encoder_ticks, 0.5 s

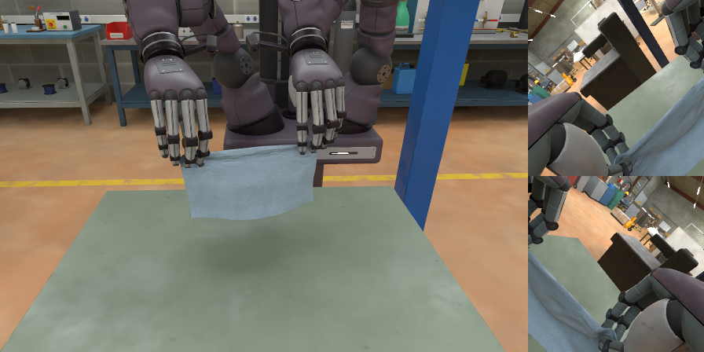R joints 41 10 47 115 -28 15 -6, 619 -234 1051, 20 5 -98, 89 41 21, 0, tips 17 31 140, 22 46 142, 4 45 141, -13 43 136, -27 45 121. L joints -59 26 -23 120 -82 35 103, 578 -59 1051, 21 4 -98, -98 -3 -21, 0, tips 17 -33 139, 22 -47 141, 4 -45 140, -13 -42 136, -28 -45 121. Torso joints 493. Camera 1134 -148 1290, -88 3 -47, 4 100 0
2511,2161,2586,3357,1731,2220,1977,0,17,31,140,22,46,142,4,45,141,-13,43,136,-27,45,121,1371,2340,1787,3408,1117,2449,3219,0,17,-33,139,22,-47,141,4,-45,140,-13,-42,136,-28,-45,121,493

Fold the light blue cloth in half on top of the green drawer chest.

2353,2311,2501,3164,1575,2313,2092,0,17,52,133,19,33,135,4,38,138,-13,42,136,-27,46,121,1479,2417,1811,3225,1232,2416,3025,0,17,-50,133,20,-36,136,4,-39,137,-13,-42,136,-28,-45,121,493
